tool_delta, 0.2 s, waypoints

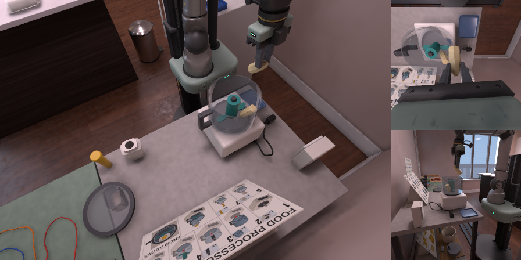R 177 413 455, 5 99 -8, 83 0 56, 22. Base. Camera 747, -5 87 48, 100 6 0

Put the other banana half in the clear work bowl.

R483461485503487523498 B500500500
